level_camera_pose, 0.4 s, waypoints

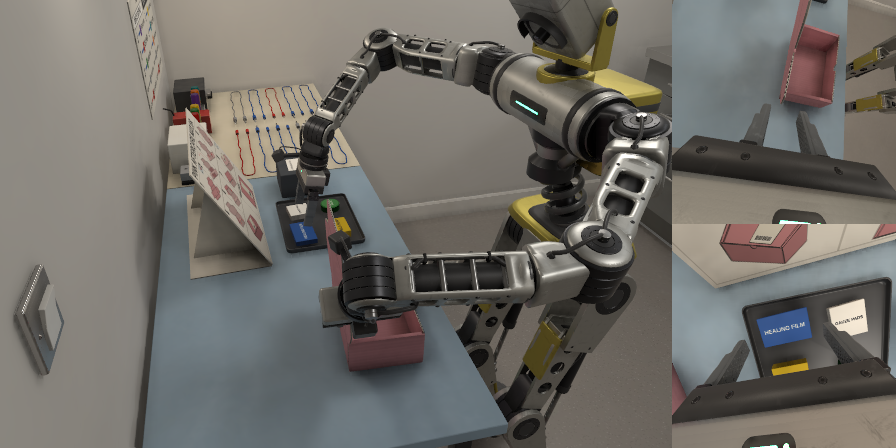R -102 711 1224, -22 97 -6, -24 0 97, 104. L 11 585 672, -7 79 61, 99 -2 14, 37. Base. Camera 789, -2 52 85, 100 3 0
R474678556478597494476500597104 L503646418493579561599498514037 B500500500

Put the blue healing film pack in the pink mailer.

R474692556478597494474500597104
